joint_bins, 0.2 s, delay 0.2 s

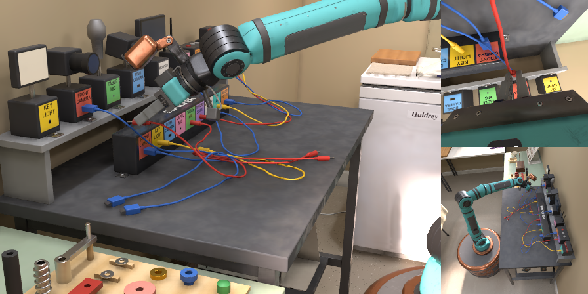R joints -32 1 104 -37 32 48, 742 348 138, 76 11 -63, -14 99 0, 10. Camera 211 1381 463, 31 -89 -32, -94 -33 1

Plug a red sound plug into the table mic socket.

137 132 123 128 130 129 0
